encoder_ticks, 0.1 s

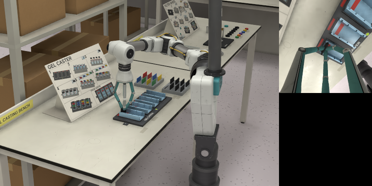R joints 91 53 -80 115 -88 97 73, 439 -163 951, 1 1 -100, -98 19 -1, 0, tips 0 -9 199, 4 3 198, -4 2 198. Torso joints 311. Base. Camera -172 1802 1953, 24 -88 -41, -96 -27 1
3089,2648,1137,3354,1045,3153,2880,0,0,-9,199,4,3,198,-4,2,198,311,0,0,2048

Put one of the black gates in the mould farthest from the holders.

3088,2649,1137,3354,1045,3153,2880,0,0,-9,199,5,3,199,-4,3,199,311,0,0,2048
